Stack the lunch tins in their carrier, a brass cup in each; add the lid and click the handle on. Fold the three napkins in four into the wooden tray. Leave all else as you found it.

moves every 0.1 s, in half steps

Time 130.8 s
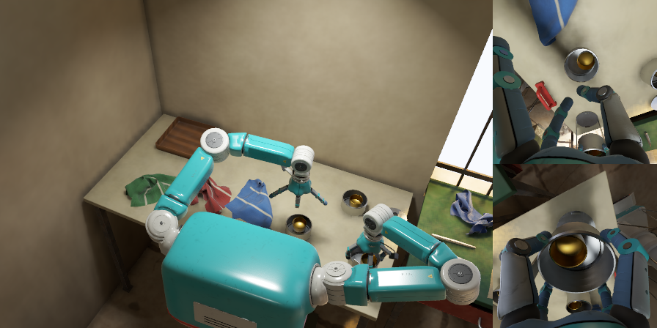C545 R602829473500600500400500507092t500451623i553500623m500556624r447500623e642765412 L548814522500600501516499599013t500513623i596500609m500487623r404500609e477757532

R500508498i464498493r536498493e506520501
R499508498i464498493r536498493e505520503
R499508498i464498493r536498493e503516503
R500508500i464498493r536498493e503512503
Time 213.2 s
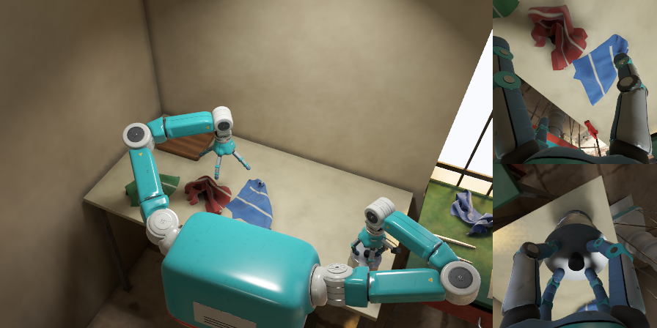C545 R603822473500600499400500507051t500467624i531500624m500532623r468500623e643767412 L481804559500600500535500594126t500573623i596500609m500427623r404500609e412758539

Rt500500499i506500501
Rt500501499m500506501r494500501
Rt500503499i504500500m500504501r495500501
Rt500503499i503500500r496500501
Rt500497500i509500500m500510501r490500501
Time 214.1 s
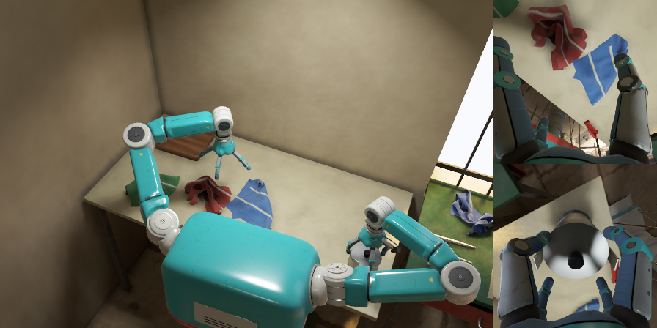C545 R602820473500600499400500507103t500447624i560500622m500564622r436500622e643767412 L481805559500600500535500594126t500573623i596500609m500427623r404500609e412758539

R499472498i500500501m500502499r497500499
R497472497i496500501m500491502r510500502
R498472500i496500501m500489503
R498472500r508500502
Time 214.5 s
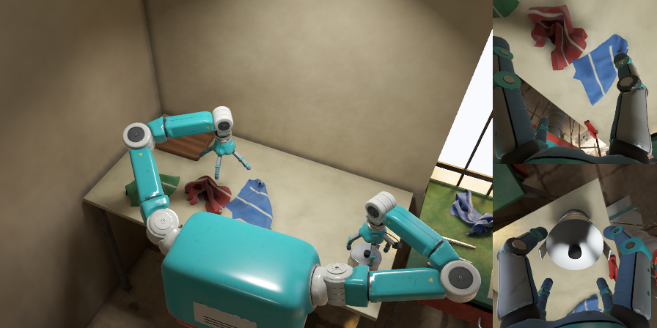C545 R602814473500600499400500507102t500443623i558500623m500559623r440500622e642766413 L481804559500600500535500594126t500573623i596500609m500427623r404500609e412758539

R499472498500498500500i499500500r504500501
R499474498m500498500
R499480498
R498486500
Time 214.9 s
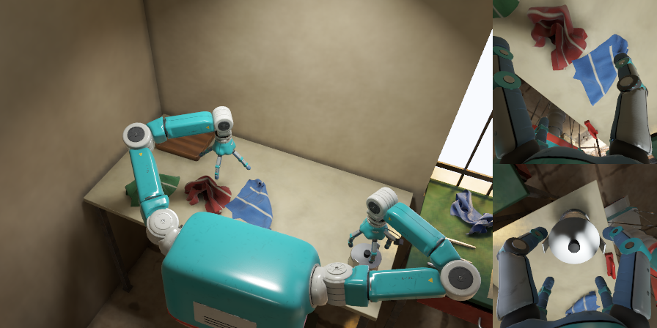C545 R602810473500600499400500506099t500443623i557500623m500556623r443500623e642765413 L481804559500600500535500594126t500573623i596500609m500427623r404500609e412758539

hold
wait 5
R500500500
hold
hold
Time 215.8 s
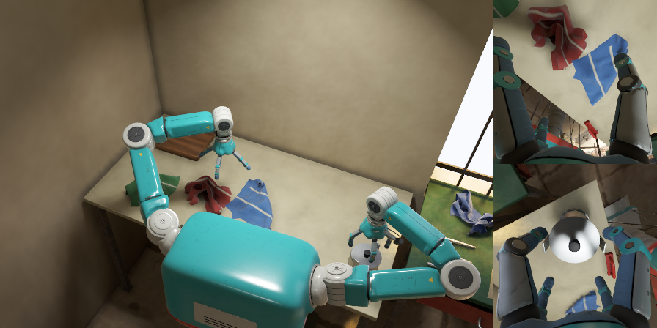C545 R602810473500600499400500506099t500443623i557500623m500556623r443500623e642765413 L481805559500600500535500594126t500573623i596500609m500427623r404500609e412758539

hold
hold
Re496486493
hold
Re496486493
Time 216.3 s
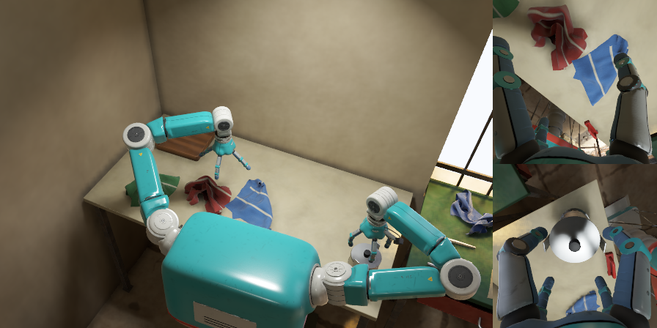C545 R602810473500600499400500506099t500443623i557500623m500556623r443500623e642763413 L481805559500600500535500594126t500573623i596500609m500427623r404500609e412758539

hold
Re495486495
hold
hold
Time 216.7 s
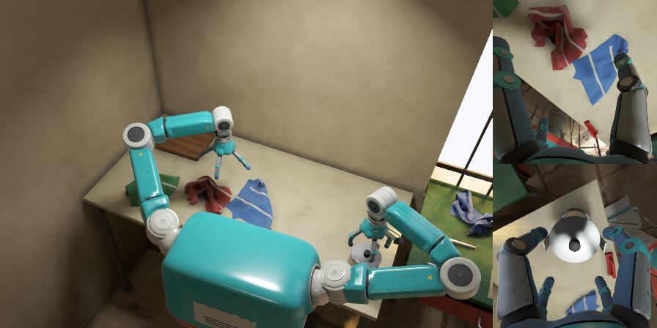C545 R602810473500600499400500506099t500443623i557500623m500556623r443500623e641760412 L481804559500600500535500594126t500573623i596500609m500427623r404500609e412758539

Re497490495
hold
R499496498502500500500e493488494
Re495490495
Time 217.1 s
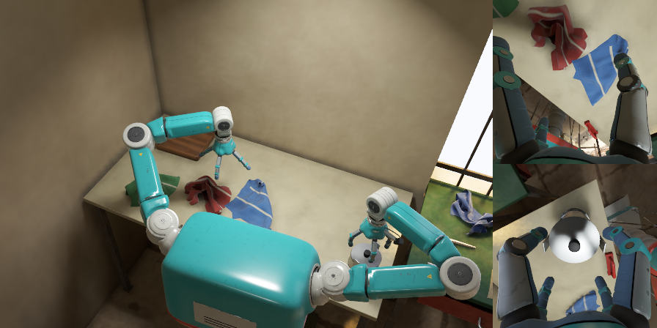C545 R602810473500600500400500506099t500443623i557500623m500556623r443500623e640758411 L481805559500600500535500594126t500573623i596500609m500427623r404500609e412758539

hold
Re494490499
R498498500
Re494488499
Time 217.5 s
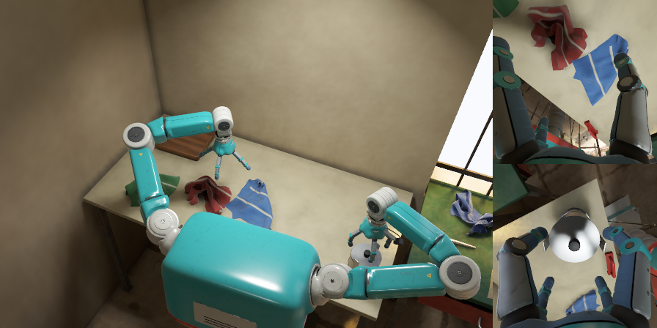C545 R602810473500600500400500506099t500443623i557500623m500556623r443500623e639757410 L481805559500600500535500594126t500573623i596500609m500427623r404500609e412758539

hold
Ri498500500m500499500r502500500e495488497
R494500501500496500500t500509500i490500500m500490500r511500500
R487498503500488500500t500511500i488500500m500488500r513500500
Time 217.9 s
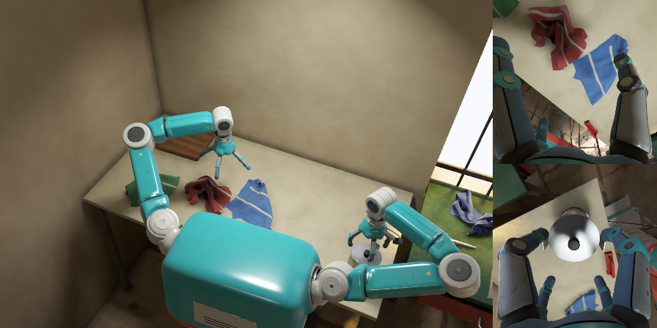C545 R601810473500600500400500504090t500448624i552500623m500552623r448500623e638754410 L481804559500600500535500594126t500573623i596500609m500427623r404500609e412758539

R480498506500482500500t500510500i488500500m500488500r512500500
R473498508500476500500t500506500i488500500m500488500r512500500
R467498509500470500500t500504500i488500500m500489500r511500500
R463498510500466500500t500504500i495500500m500495500r505500500
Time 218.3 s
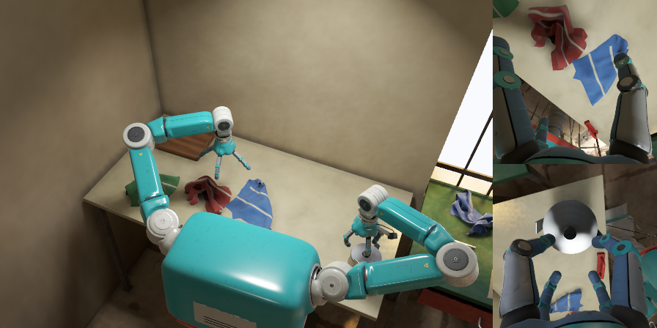C545 R595810475500600499401500484068t500456624i538500623m500538623r462500623e637750415 L481805559500600500535500594126t500573623i596500609m500427623r404500609e412758539

R462498512502466500500t500508500i495500500m500495500r505500500
R462496512502466500500t500504499i494500499m500494499r506500499e484468533
R462496512500466500500t500501500i499500500m500499500r501500500
R462498512500468500500t500503499i497500499m500496499r503500499
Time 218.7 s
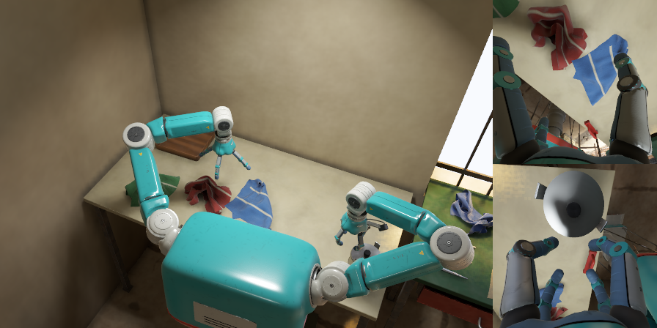C545 R587810478501600500409501459060t500461623i534500623m500534623r466500623e634743423 L481804559500600500535500594126t500573623i596500609m500427623r404500609e412758539

R465500510500468500500t500512497i486500496m500486496r514500496
R465500508500466500500t500504500i500500501m500501500r500500501
R465502508500466500500m500504501
R465504508502466500500i507500502r493500502
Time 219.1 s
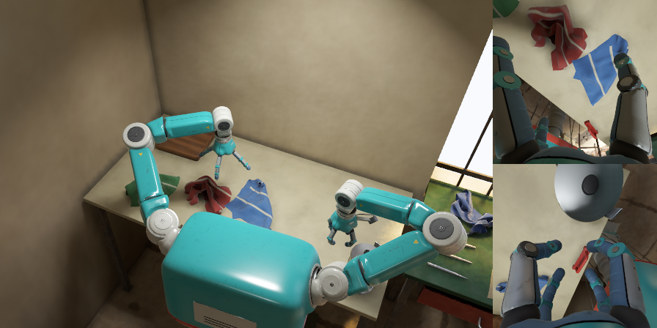C545 R579811481501600500422501437053t500466623i532500623m500532623r468500623e630739432 L481805559500600500535500594126t500573623i596500609m500427623r404500609e412758539

R466508506502466500500
R464512504500468500500
R463518502500468500500i501500500r499500500e478486540
R461522499500466502500e476488540
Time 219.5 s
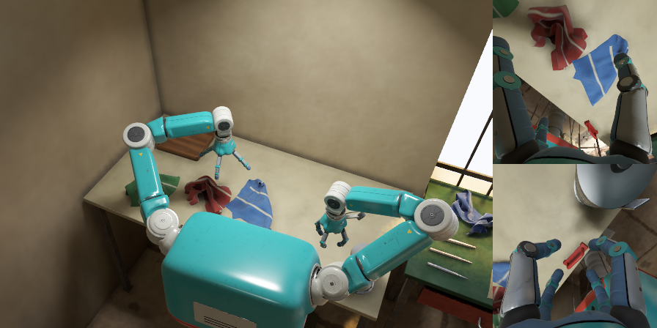C545 R571814482501600501440501420055t500466623i534500623m500534623r466500623e626736440 L481805559500600500535500594126t500573623i596500609m500427623r404500609e412758539

R462524497500466502500e472484541
R462528495500466500500e439448533
R463528491498466501500e379398515
R465522490498470501500e330380499
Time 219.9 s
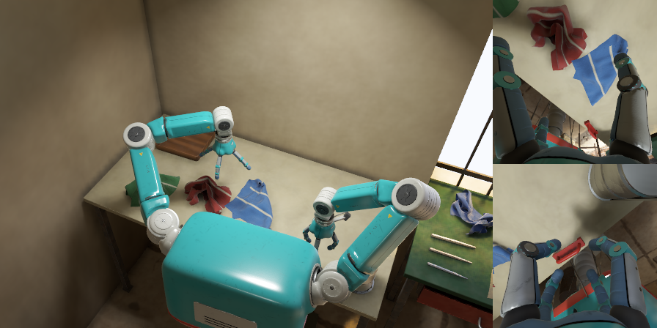C545 R563821481500600499463499407055t500466623i534500623m500534623r466500623e611724447 L481805559500600500535500594126t500573623i596500609m500427623r404500609e412758539

R471518493500474500500e306400494
R474520498502474500500e307436498
R472522504502472500500e348472510
R469524501502470500500e387496519
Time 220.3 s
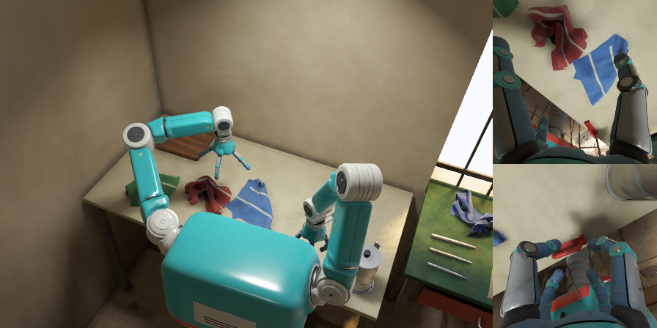C545 R557826481501600500482500402055t500466623i534500623m500534623r466500623e573709448 L481805559500600500535500594126t500573623i596500609m500427623r404500609e412758539

R466528496500468502500e400508522
R464528494500466502500e409514520
R463530493502466500500e441518525
R466528494502468500500e473516529
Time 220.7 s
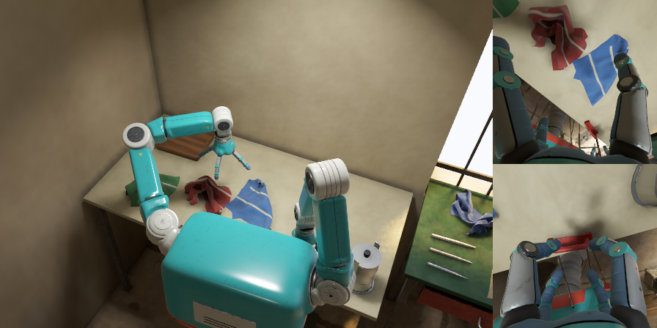C545 R549833480501600501507501400055t500466623i534500623m500534623r466500623e554711452 L481804559500600500535500594126t500573623i596500609m500427623r404500609e412758539

R472524496500472502500e485516527
R478516497500478502500e489512520
R484510496500486500500e492508515
R490504498500492500500e496504509
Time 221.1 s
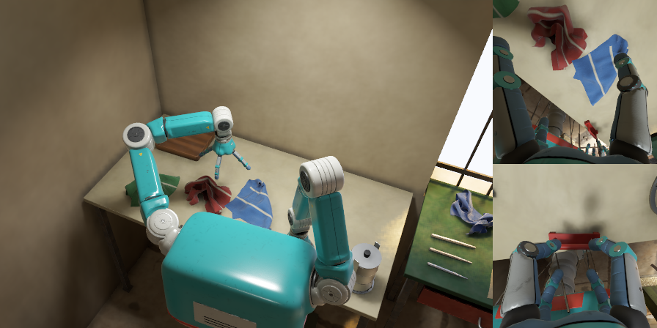C545 R545837480501600501521501402055t500466623i534500623m500534623r466500623e551714457 L481804559500600500535500594126t500573623i596500609m500427623r404500609e412758539

Re499502504
hold
hold
R500500498t500502500i497500500m500498500r503500500
R500506498500502500500t500505500i495500500m500495500r505500500
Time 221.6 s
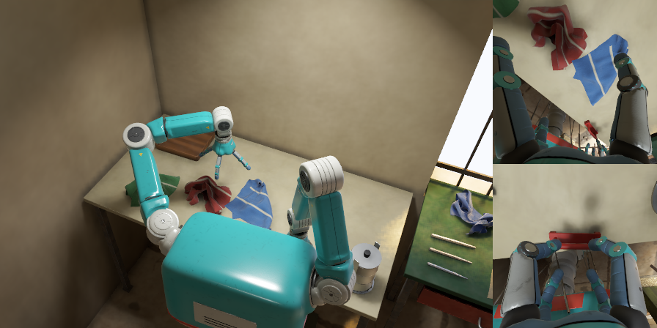C545 R545837480500600501522500402054t500467623i533500623m500534623r467500623e551714458 L481805559500600500535500594126t500573623i596500609m500427623r404500609e412758539

R499514498i495500500r505500500
R499518498500502500500t500505500i495500500m500495500r505500500
R498520500t500503499i494500499m500495499r506500499
R498520500t500510497i485500495m500485495r515500495
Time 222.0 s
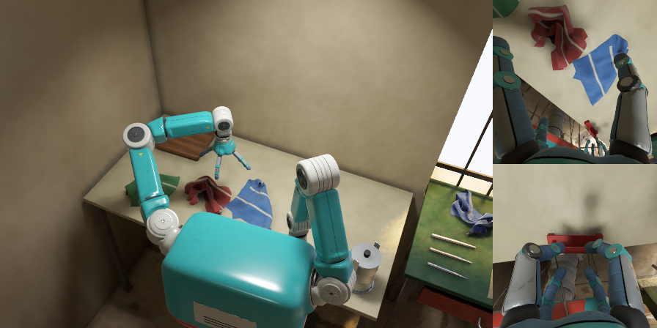C545 R545842479500600500521500402041t500472623i527500623m500527623r473500623e550717462 L481805559500600500535500594126t500573623i596500609m500427623r404500609e412758539

R498520500t500503499i496500499m500496499r504500499
R500520498t500498501i503500501m500503501r497500501
R500520498
R500518498
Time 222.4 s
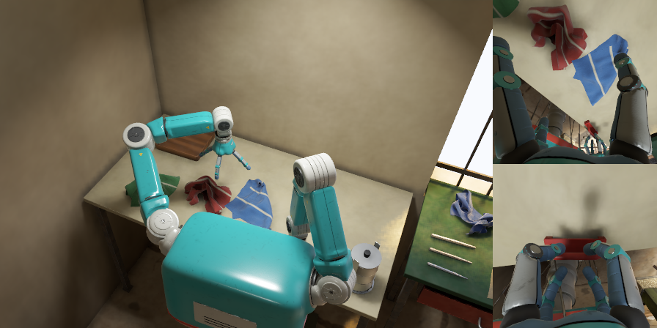C545 R545847479500600500521500402040t500473623i526500623m500527622r474500623e548721467 L481805559500600500535500594126t500573623i596500609m500427623r404500609e412758539

R500512500m500502501
R500508500
hold
hold
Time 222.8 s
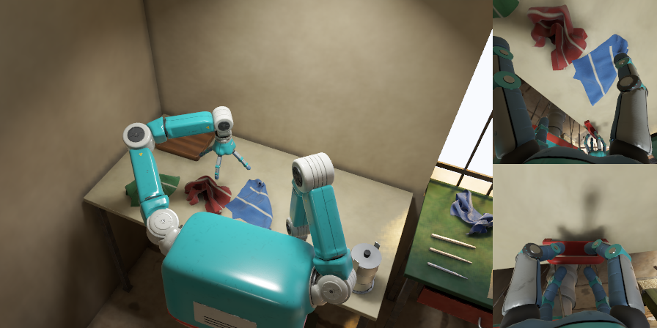C545 R545849480500600500520500402042t500472623i527500623m500528623r473500623e548723470 L481805559500600500535500594126t500573623i596500609m500427623r404500609e412758539

hold
Rt500504500i496500500m500496500r504500500
Rt500505500m500495500
Ri495500500m500495500r505500500
Rt500505500i495500500m500495500r505500500
Rt500505500i495500500m500495500r504500500
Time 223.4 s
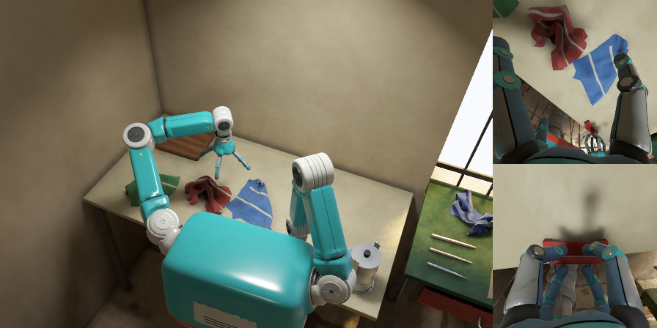C545 R545849480500600500520500402032t500478623i522500623m500523623r478500623e548723470 L481805559500600500535500594126t500573623i596500609m500427623r404500609e412758539

Rt500505500i495500500m500495500r505500500
Rt500505500i495500500m500494500r505500500
Rt500505500i495500500m500494500r505500500
Rt500505500i495500500m500494500r505500500
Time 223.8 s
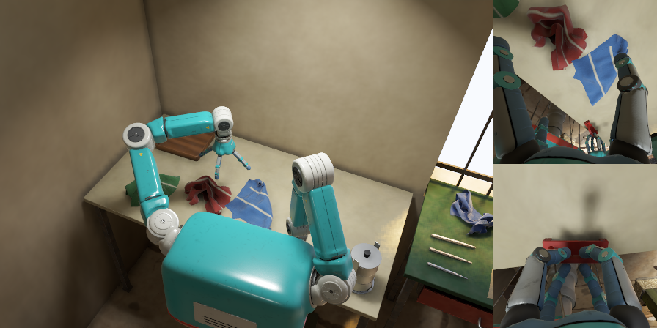C545 R545849480500600500521500402020t500484623i517500623m500517624r483500623e548723470 L481805559500600500535500594126t500573623i596500609m500427623r404500609e412758539

Rt500505500i495500500m500494500r505500500
Rt500505500i495500500m500494499r505500500
Rt500499500i495500500m500499499r501500500
Rt500506496i491500495m500489494r510500495
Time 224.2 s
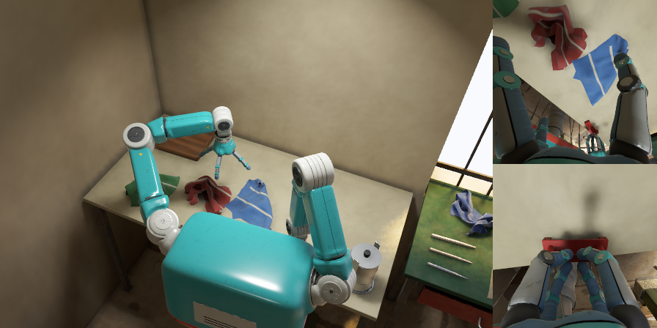C545 R545849480500600500520500402013t500487624i513500624m500514624r486500624e548723469 L481805559500600500535500594126t500573623i596500609m500427623r404500609e412758539

hold
Rt500507497i490500494m500488494r510500495
Ri489500494m500487494r511500494
Rt500508497i487500493m500486493r512500494
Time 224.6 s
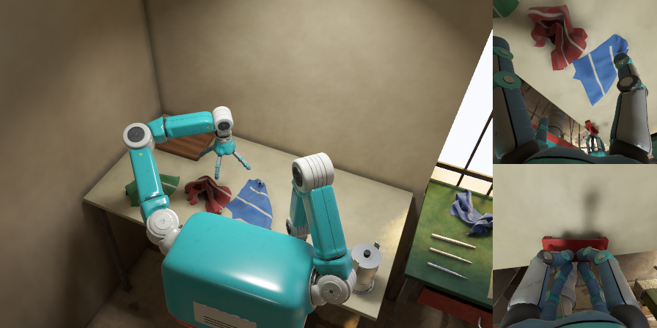C545 R545849480500600500520500402012t500488623i513500624m500514624r487500623e548723470 L481805559500600500535500594126t500573623i596500609m500427623r404500609e412758539

Rt500508496i486500492m500484492r513500493
Rt500509495i485500492m500483491r515500492
Rt500510494i484500490m500482490r516500491
Rt500511494i482500490m500481489r517500490
Rt500512493i481500489m500480488r519500489
Ri480500488m500478487r520500488
Rt500513492i479500487m500477486r521500487
Rt500514492i478500486m500476485r522500486
Rt500515491i477500485m500475484r523500485
Rt500516490i475500484m500474483r524500484
Ri474500483m500473482r525500483
Rt500517489i473500482m500472481r526500482
Rt500518488i472500480m500471479r527500480
Rt500519487i471500479m500470478r528500479
Rt500520487i470500478m500469477r529500478
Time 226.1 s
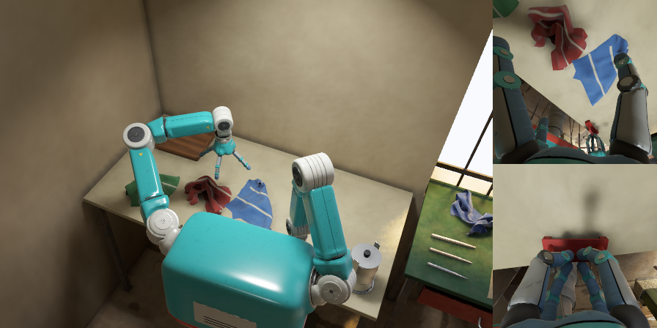C545 R545849480500600500520500402011t500489623i513500623m500513624r487500623e548723470 L481805559500600500535500594126t500573623i596500609m500427623r404500609e412758539

R500492498t500520486i469500477m500468476r530500477
R500486500t500521485i469500475m500467474r531500476
R500478502500500502500t500522485i468500475m500466474r532500475
R500472502t500522484i467500473m500465472r533500474
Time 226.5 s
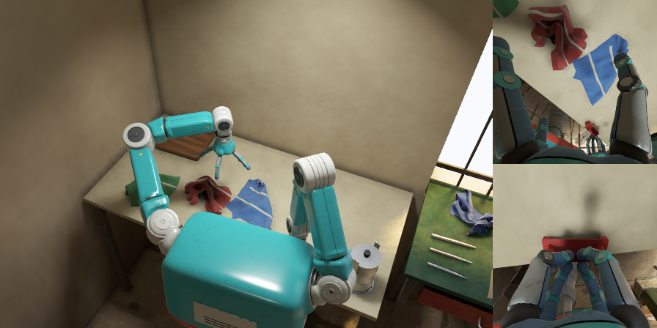C545 R545846480500600500520500402011t500489623i513500623m500513624r487500623e549721467 L481805559500600500535500594126t500573623i596500609m500427623r404500609e412758539

R500468502t500523483i466500472m500465471r534500472
R500468500t500524483i465500471m500464470
R500470500t500524482i464500469m500463468r535500470
R500470502t500525481i464500468m500462467r536500469
